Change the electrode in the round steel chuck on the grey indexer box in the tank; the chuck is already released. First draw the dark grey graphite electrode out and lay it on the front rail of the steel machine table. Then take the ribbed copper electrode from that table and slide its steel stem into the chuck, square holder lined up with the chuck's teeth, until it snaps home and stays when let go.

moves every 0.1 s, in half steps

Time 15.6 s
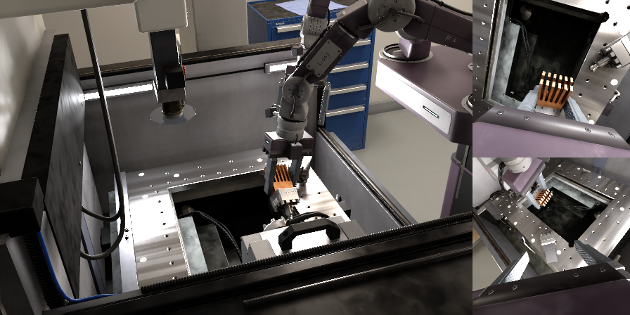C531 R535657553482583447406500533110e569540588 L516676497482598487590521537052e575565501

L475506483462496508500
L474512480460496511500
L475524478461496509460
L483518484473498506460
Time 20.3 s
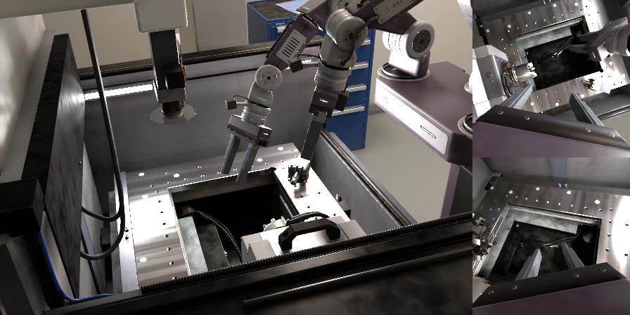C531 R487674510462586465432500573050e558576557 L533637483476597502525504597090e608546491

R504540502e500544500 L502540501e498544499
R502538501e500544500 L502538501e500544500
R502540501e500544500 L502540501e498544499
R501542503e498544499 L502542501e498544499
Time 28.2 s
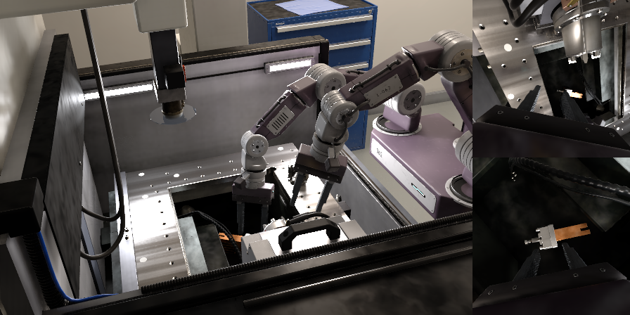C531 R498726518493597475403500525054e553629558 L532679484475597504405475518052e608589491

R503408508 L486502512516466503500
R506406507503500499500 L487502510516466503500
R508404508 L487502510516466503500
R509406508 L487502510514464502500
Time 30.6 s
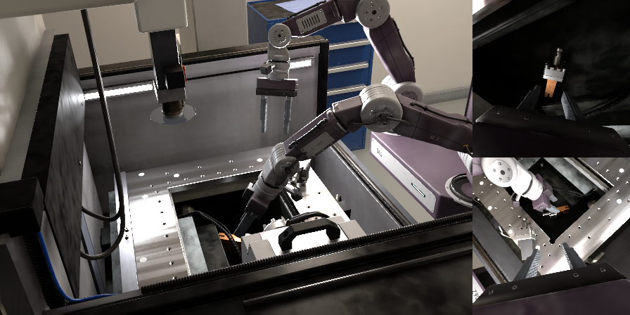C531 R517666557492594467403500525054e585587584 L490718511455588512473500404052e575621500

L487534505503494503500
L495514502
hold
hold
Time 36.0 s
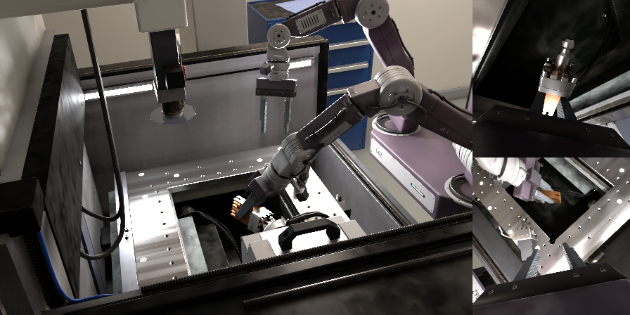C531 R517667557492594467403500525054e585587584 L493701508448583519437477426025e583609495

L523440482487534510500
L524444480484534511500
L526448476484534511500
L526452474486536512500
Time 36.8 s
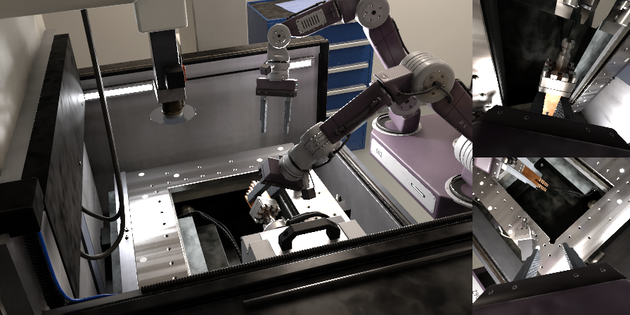C531 R517667557492594467403500525054e585587584 L502682497446578532416453472025e594598487

L518476479492514503500
L512486488
L506490496497502501500
R504498502
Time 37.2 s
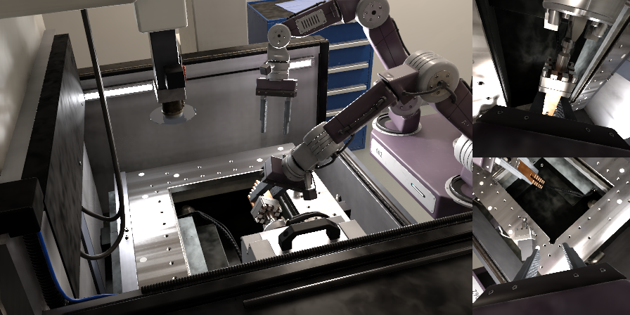C531 R517667557492594467403500525054e585587584 L503680495447578533415452477025e595597486

hold
hold
L505492498495500502500
L507494490
L511494474495498502500
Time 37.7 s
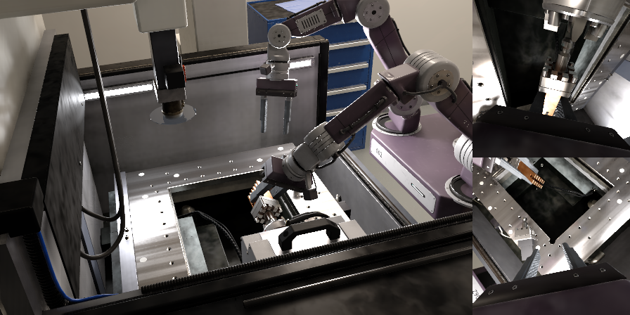C531 R517667557492594467403500525054e585587584 L504680495446578532416451477025e596597486

L515494461
L516492457496498500500
L517492460
L516492463
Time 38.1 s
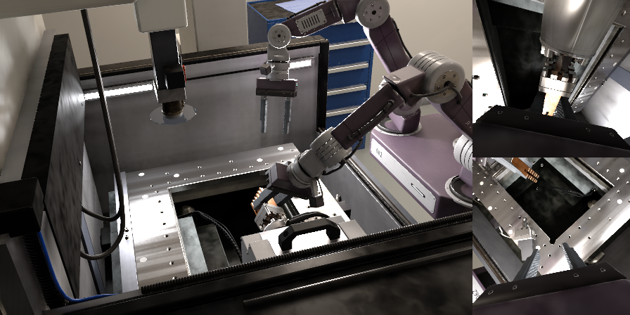C531 R517667557492594467403500525054e585587584 L506680486446578530416451476025e597597482

L513494469
L511494474
L512492477
L513494469
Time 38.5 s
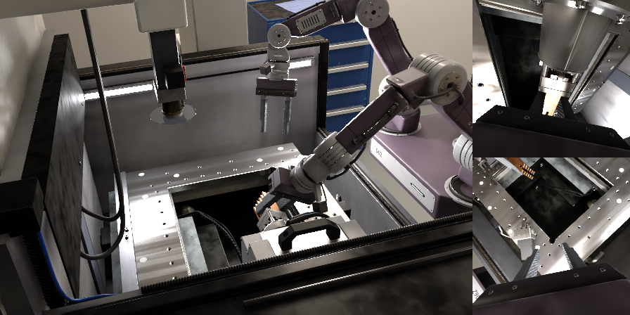C531 R517667558492594467403500525054e585587584 L507680483446578531416451477025e597597480

L512494466
L514494467
L511494474
L505500489499500502500
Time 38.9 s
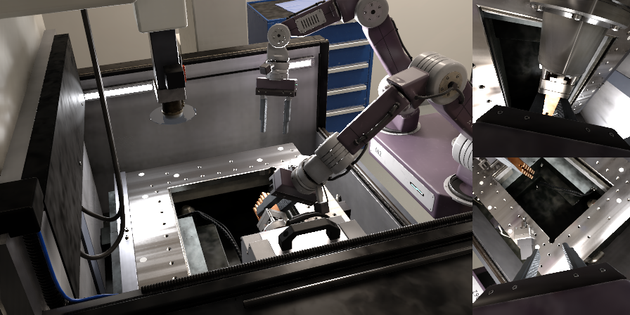C531 R517667558492594467403500525054e585587584 L507680481446578530416451477025e598597479

L504494500
R503498499 L500494509
L499494513
R503498503
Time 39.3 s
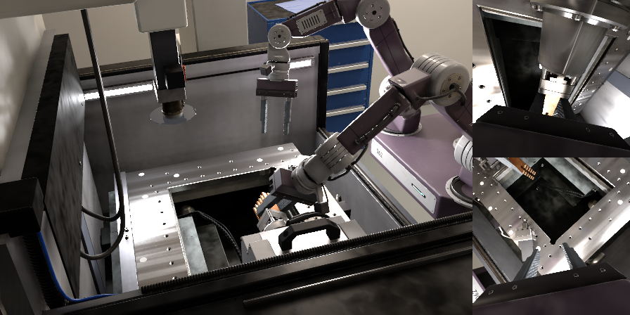C531 R517667556492594467403500525054e585587584 L507680481446578530416451477025e598597480

R502498505
R501498507
hold
L500494511
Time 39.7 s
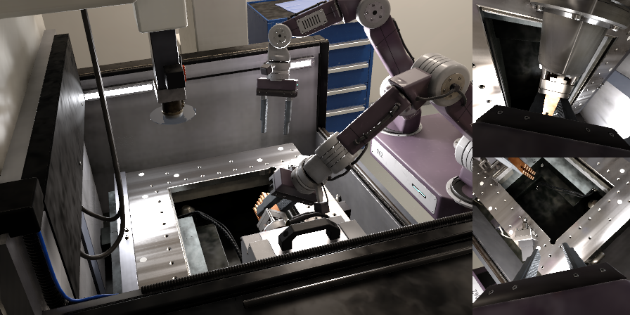C531 R517666557492594467403500525054e585587584 L507680481446579530416451477025e598597480

L502492505
L503498503499500502535
L504498502
hold
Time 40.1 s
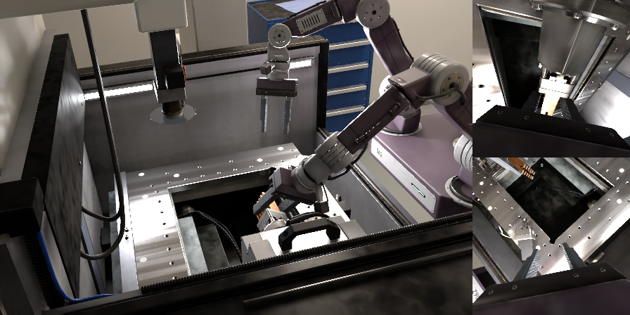C531 R517666557492594467403500525054e585587584 L507680481446578530416451477043e598596480

L502500501
R501500498 L507486503
L520456509
L535426515500502500540
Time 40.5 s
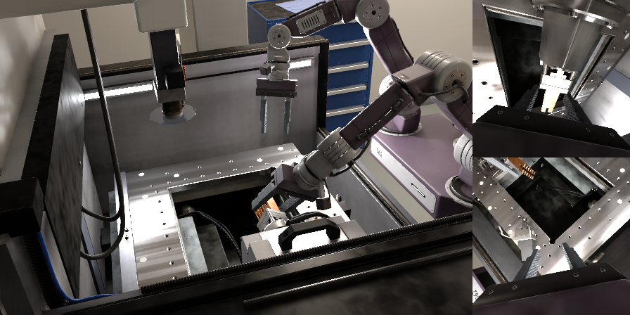C531 R517667557492594467403500525054e585587584 L509676482445578530416450477060e600594481

L544410519500502500540
L551408522500500500540
L557412525501500498540
L555422524501500498520
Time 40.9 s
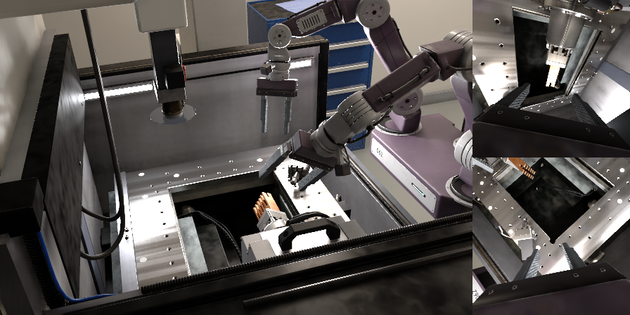C531 R517667557492594467403500525054e585587584 L519658486445578530417450477100e614586487

L548436521
L533458514
L517480507
hold
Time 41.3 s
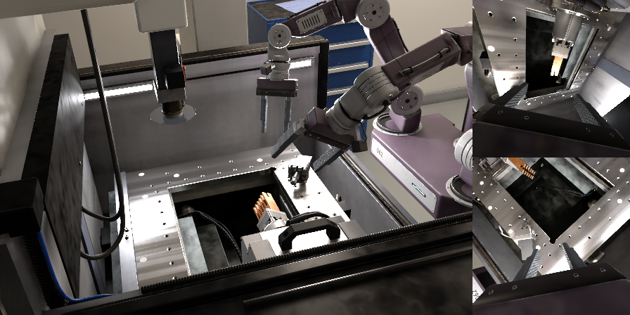C531 R517667557492594467403500525054e585588584 L526648489445578530417450477110e622583490

hold
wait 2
L504498502
hold
hold
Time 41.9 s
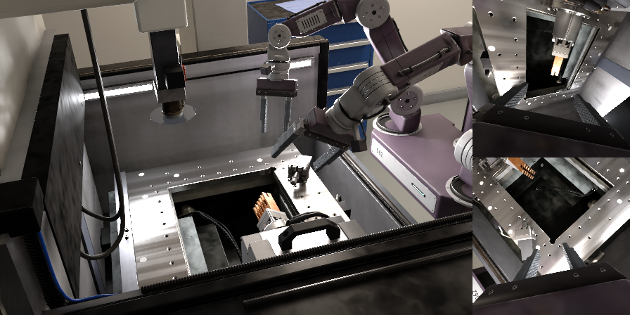C531 R517667557492594467403500525054e585588584 L526648489445578530416450477110e622584489

hold
hold
hold
L502500501
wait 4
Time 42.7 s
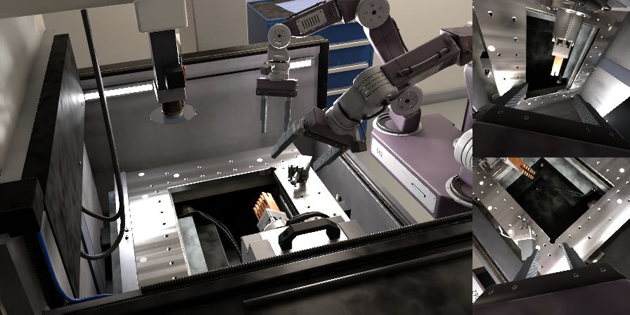C531 R517667557492594467403500525054e585588584 L526649489445578530416451477110e622584489

hold
hold
hold
hold
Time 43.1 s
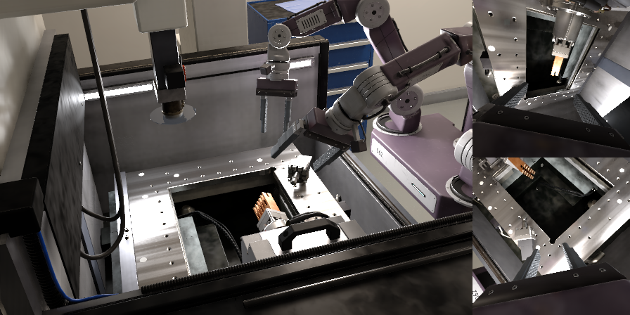C531 R517667557492594467403500525054e585588584 L526649489445578530416451477110e622584489

done
